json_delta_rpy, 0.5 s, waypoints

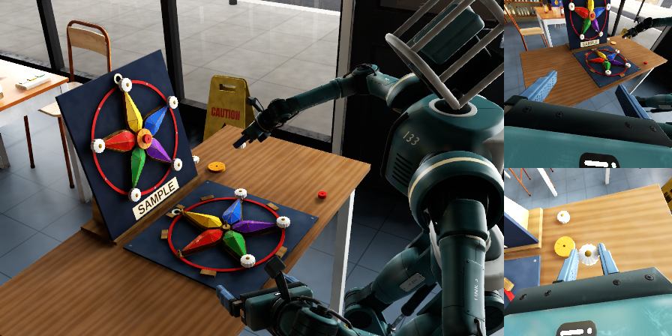R 569 -470 85, 65 -27 -71, -38 -92 0, 37. L 437 421 289, 50 -79 -36, -87 -48 -13, 110. Base. Camera 361 1120 975, 9 -84 -53, -100 -10 -1

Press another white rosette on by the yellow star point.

{"right": {"position": {"x": 61.5, "y": 195.8, "z": 0.5}, "rotation": {"roll": 0.1, "pitch": 0.0, "yaw": 21.5}, "grip": 0.25}, "left": {"position": {"x": -0.1, "y": 0.0, "z": 0.0}}, "base": {"forward": 0.1, "left": -0.1, "turn_left": 0.0}}
